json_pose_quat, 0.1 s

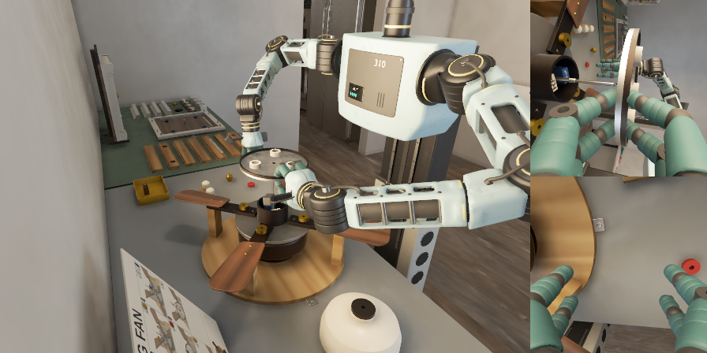R 320 -289 118, 1 20 -98, -13 -97 -20, 92, tips 19 -54 131, 19 54 131, -19 54 131, -19 -54 131. L 395 61 261, -13 -97 -20, 0 -20 98, 0, tips 19 10 129, 19 -6 130, -19 -7 129, -19 9 129. Base. Camera 744 684 631, -38 -80 -46, -90 43 -1
{"right": {"position": [0.320, -0.289, 0.118], "rotation": [0.099, -0.993, 0.063, 0.001], "gripper": 0.092, "thumb": [0.019, -0.054, 0.131], "index": [0.019, 0.054, 0.131], "middle": [-0.019, 0.054, 0.131], "ring": [-0.019, -0.054, 0.131]}, "left": {"position": [0.395, 0.061, 0.261], "rotation": [0.630, 0.774, -0.042, -0.048], "gripper": 0.000, "thumb": [0.019, 0.010, 0.129], "index": [0.019, -0.006, 0.130], "middle": [-0.019, -0.007, 0.129], "ring": [-0.019, 0.009, 0.129]}, "base": [0.000, 0.000, 0.000]}

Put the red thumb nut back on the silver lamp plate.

{"right": {"position": [0.303, -0.353, 0.084], "rotation": [0.042, -0.992, -0.121, -0.004], "middle": [-0.019, 0.055, 0.131]}, "left": {"rotation": [0.631, 0.773, -0.041, -0.048], "thumb": [0.019, -0.016, 0.114], "index": [0.019, 0.030, 0.104], "middle": [-0.019, 0.027, 0.104], "ring": [-0.019, -0.031, 0.094]}}
